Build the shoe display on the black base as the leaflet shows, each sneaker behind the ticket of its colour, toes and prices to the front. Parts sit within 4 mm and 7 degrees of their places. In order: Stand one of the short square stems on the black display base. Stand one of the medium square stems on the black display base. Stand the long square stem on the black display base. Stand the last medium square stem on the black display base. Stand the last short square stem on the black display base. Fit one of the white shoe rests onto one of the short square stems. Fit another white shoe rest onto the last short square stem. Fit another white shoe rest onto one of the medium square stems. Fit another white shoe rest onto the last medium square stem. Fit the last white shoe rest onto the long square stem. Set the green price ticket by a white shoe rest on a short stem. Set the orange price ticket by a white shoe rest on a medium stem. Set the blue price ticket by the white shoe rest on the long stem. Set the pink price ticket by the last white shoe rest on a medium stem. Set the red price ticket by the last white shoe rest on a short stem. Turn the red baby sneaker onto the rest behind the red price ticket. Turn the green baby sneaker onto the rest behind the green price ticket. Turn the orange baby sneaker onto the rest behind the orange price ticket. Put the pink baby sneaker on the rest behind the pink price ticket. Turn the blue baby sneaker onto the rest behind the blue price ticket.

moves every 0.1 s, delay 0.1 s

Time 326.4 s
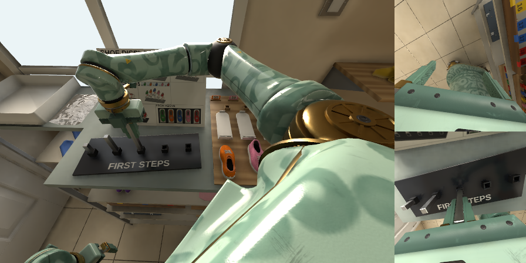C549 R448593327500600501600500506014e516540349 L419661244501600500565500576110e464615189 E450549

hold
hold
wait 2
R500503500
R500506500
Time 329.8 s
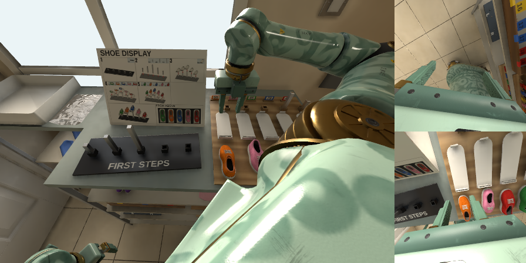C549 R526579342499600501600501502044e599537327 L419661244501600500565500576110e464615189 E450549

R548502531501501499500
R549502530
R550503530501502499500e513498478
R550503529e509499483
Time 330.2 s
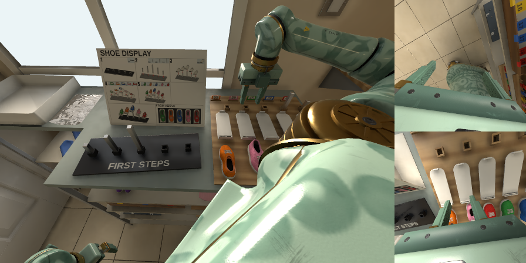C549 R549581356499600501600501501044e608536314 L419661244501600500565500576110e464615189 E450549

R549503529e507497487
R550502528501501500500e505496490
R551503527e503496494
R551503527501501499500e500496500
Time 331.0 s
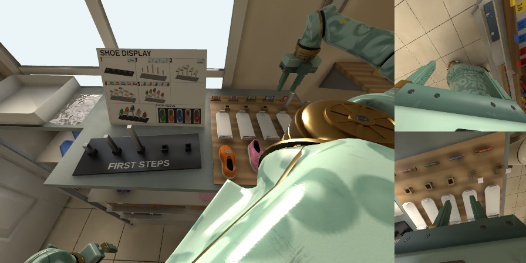C549 R591583379499600501600501498044e611533309 L419661244501600500565500576110e464615189 E450549

R526508513
R513511506
R505508502
hold
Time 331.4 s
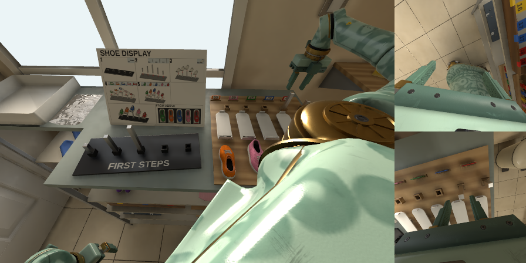C549 R603587385499600502600501497044e609533312 L419661244501600500565500576110e464615189 E450549

hold
R500499500
hold
hold
R500506500
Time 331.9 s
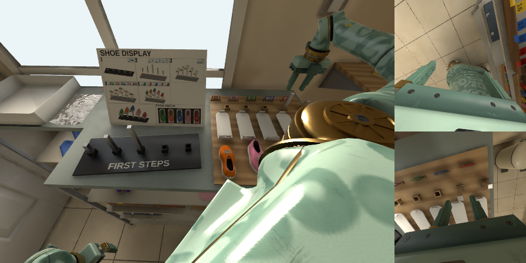C549 R603587385499600502600501497044e609534312 L419661244501600500565500576110e464615189 E450549

R500513500
R500521500499500500500
R500527500
R501528500e499512502
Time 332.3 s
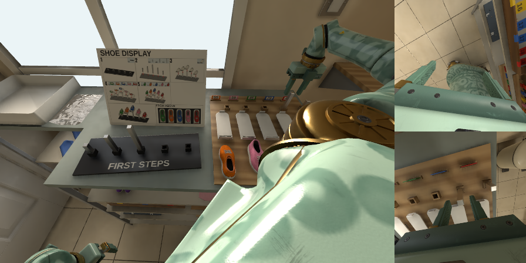C549 R603594385500600501600501497044e609535312 L419661244501600500565500576110e464615189 E450549

R500526499e500512500
R500519499e500508500
R500511500
R500505500
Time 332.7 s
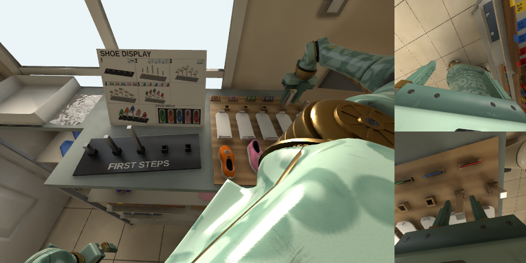C549 R603605385499600501600501497044e609540313 L419662244501600500565500576110e463615189 E450549

hold
hold
R500499499500500499460
R500499500500500499460
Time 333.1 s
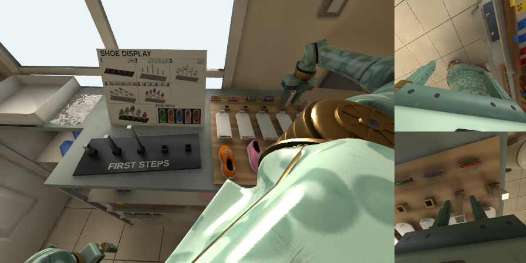C549 R603606385500600501600500497043e608540313 L419661244501600500565500576110e463615189 E450549

R500499500500500500470
hold
R500498499
R500490500
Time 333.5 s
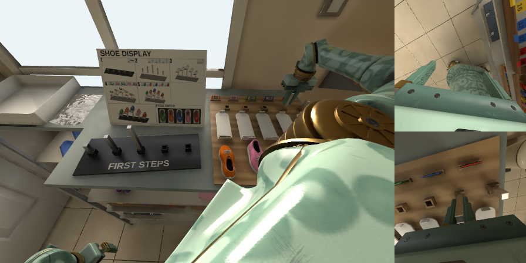C549 R603605385500600501600500497014e608540313 L419661244501600500565500576110e463615188 E450549

R498481499
R489474494
R477470488
R465476481e505496490
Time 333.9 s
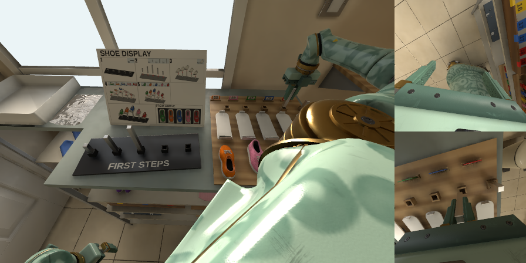C549 R600597384500600501600500497014e609537312 L419661244500600500565500576110e463615188 E450549

R456485476499499500500e505501489
R452494474499499501500e503503494
R451498473499499501500e501503498
R451501473e500504500
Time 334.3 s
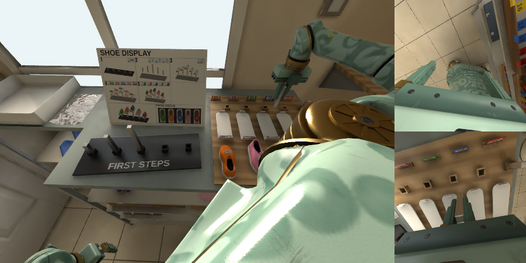C549 R581591374501600501600499498014e612536307 L419661244501600500565500576110e464615189 E450549

R450501473500499501500e498505504
R450501473e496505508
R451500472499499501500e494504512
R451500471499498501500e490504517
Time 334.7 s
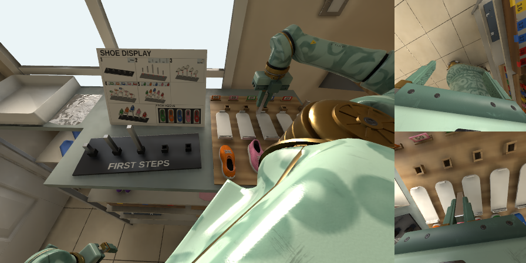C549 R560591362501600502600499500014e611538309 L419661244500600500565500576110e464615189 E450549

R451500471e487503521
R451501471e484503525
R451501471499499501500
R452500470
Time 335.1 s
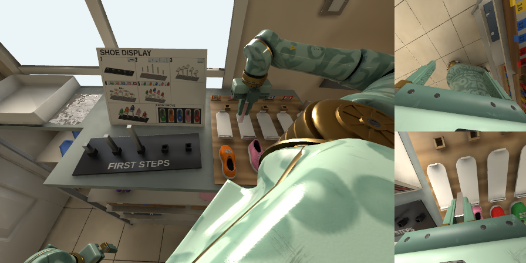C549 R540591350501600502600499501014e606539317 L420661244501600500565500576110e464615189 E450549

R452500470499499501500
R450500472500499501500
R449500474
R448501478499499500500
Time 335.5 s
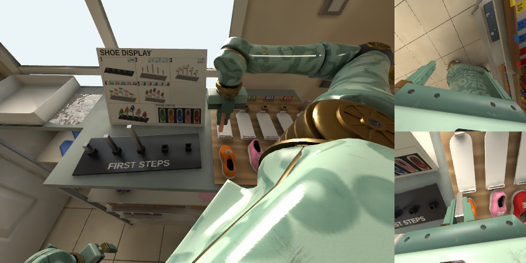C549 R519591338500600502600500503014e593537332 L420661244500600500565500576110e464615189 E450549

R447501481e443491535
R446500482500499501500
R446500482
R446501481500499501500
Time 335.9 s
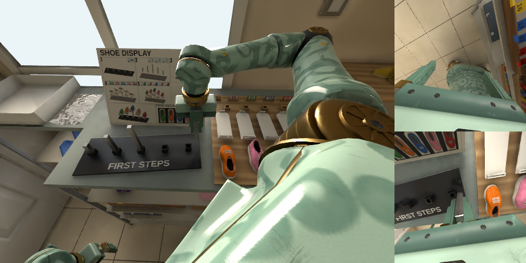C549 R496592330501600502600499504014e569534347 L419661244500600500565500576110e464615189 E450549

R447501482
R452502483499499501500
R460504485500499501500
R474507491500499501500
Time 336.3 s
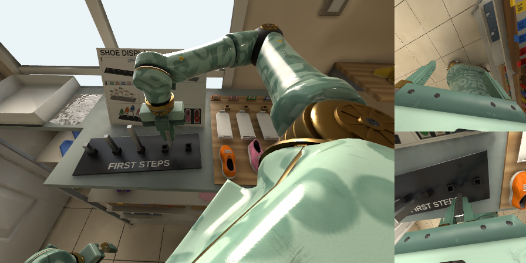C549 R475593323500600501600499505014e543534353 L420661244501600500565500576110e464615189 E450549

R487510496
hold
R500502499
hold
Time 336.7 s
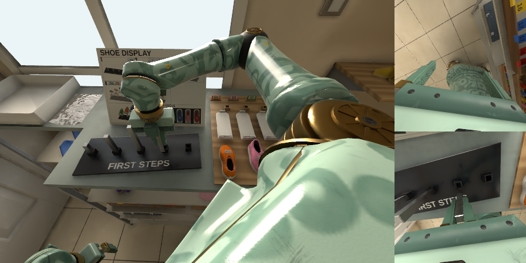C549 R470596322500600501600500506014e535536352 L419661244501600500565500576110e464615189 E450549

hold
hold
R500502508
R499505514501500500500
R499505514
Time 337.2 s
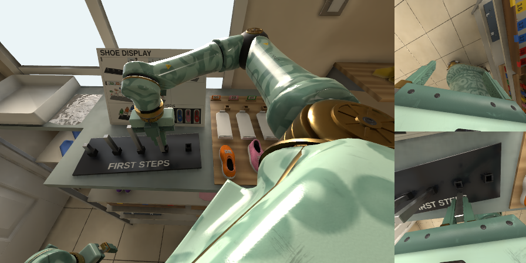C549 R470596323500600501600500506014e536536353 L419661244501600500565500576110e464615189 E450549

R500503510
R500503505
R500504502
R500505500
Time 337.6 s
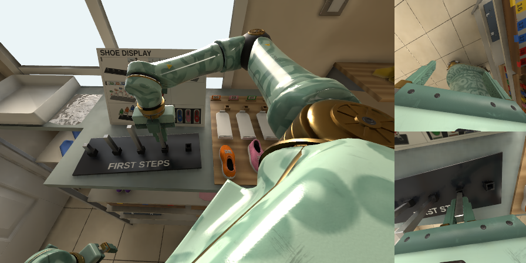C549 R470598327500600502600500506014e537537353 L419661244501600500565500576110e464615189 E450549

R500505499
R500506499
R500506500
R500504500
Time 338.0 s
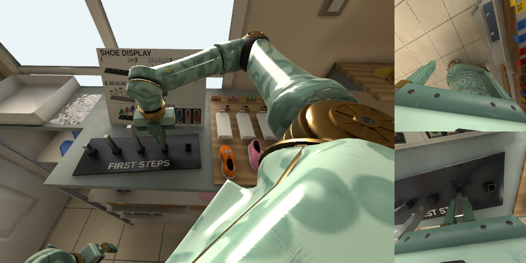C549 R469601327500600502600500506014e537538353 L419661244501600500565500576110e464615189 E450549

hold
hold
hold
R500502499
R500505499
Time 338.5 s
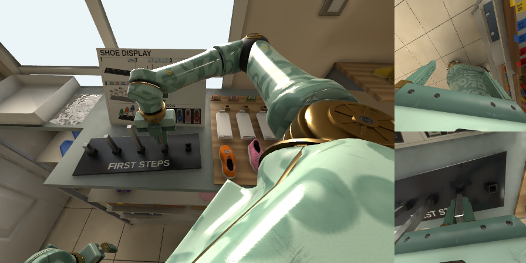C549 R469602327500600502600500506014e537539353 L419661244501600500565500576110e464615189 E450549

R500507500e499500500
R500506500500500500518
R500503500
hold
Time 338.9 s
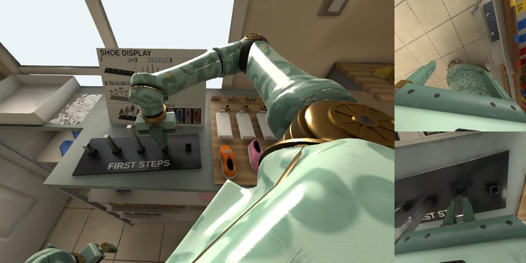C549 R469605327500600502600500506015e536539353 L419661244501600500565500576110e464615189 E450549

hold
R501498500
R501491499
R500481499
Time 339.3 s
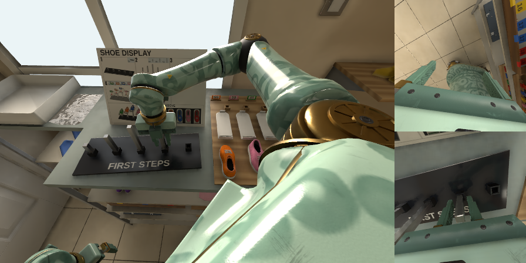C549 R470605327500600502600500506032e536539353 L420661244501600500565500576110e464615189 E450549

R500469500
R501461500500500500512
R508463501
R518472503
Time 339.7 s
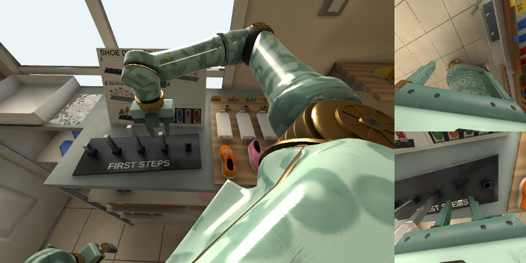C549 R470591327499600502600501506044e537533353 L420661244501600500565500576110e464615189 E450549

R534486506
R546496508500501500500
R553501509
R554503509500501499500
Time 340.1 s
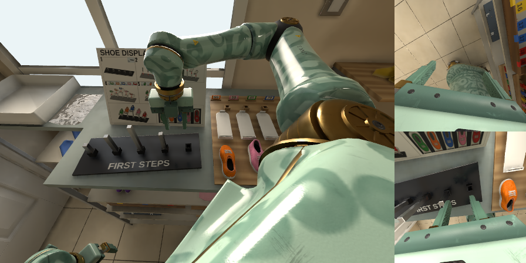C549 R486586330499600502600501505044e552531352 L419661244501600500565500576110e464615189 E450549

R555503509
R555503510499501499500
R553503514
R552503518500501499500
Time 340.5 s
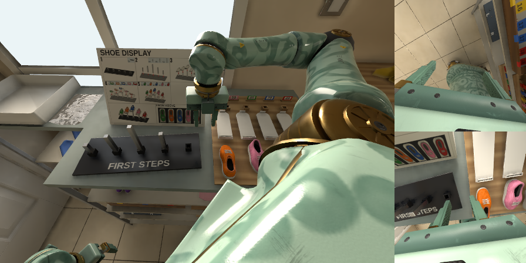C549 R509587334499600501600501504044e578534343 L419661244501600500565500576110e464615189 E450549

R550502522
R550502524e541511462
R551503525500501499500e534510462
R551503525
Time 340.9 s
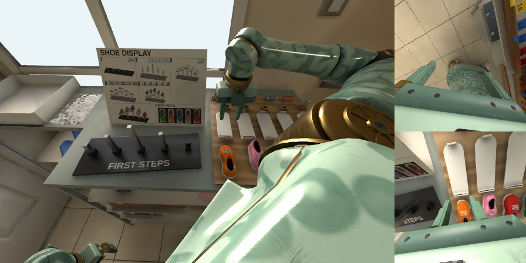C549 R530588344499600501600501503044e599539327 L419661244501600500565500576110e464615189 E450549

R551503524501501499500
R551503523501501499500
R551503523e515499472
R551503524500501499500e511499478
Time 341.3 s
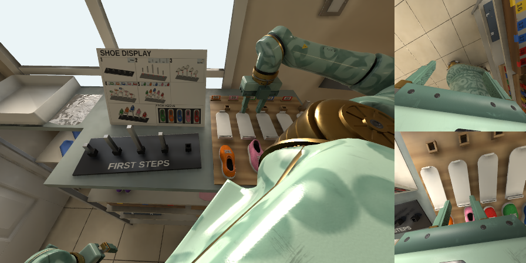C549 R552589354499600501600501502044e609540312 L419661244501600500565500576110e464615189 E450549

R551502523e509498481
R552502522501501499500e507496484
R553503522501502499500e505495488
R552502523e503495493
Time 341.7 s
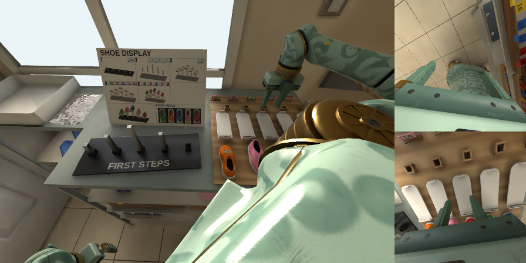C549 R573591363499600501600501500044e613540303 L419661244501600500565500576110e464615189 E450549

R551502522e501495498
R552502522e499496503
R553503521501501499500e498496506
R552503521e497496508
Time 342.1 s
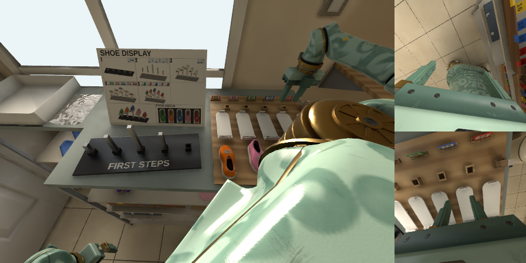C549 R592592371499600501600501499044e614538302 L419661244501600500565500576110e464615189 E450549

R552502521500501499500e494497514
R551502520500501498500e492498518
R546503519501501498500
R539505515
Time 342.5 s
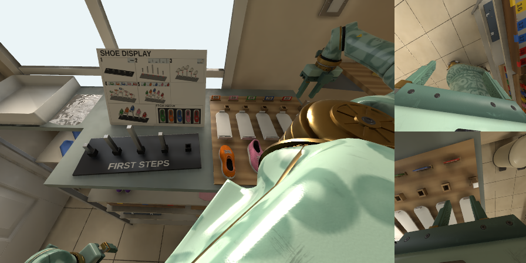C549 R616593381499600500600501498044e612537307 L419661244501600500565500576110e463615188 E450549

R525508509
R511510505
R504507502
hold
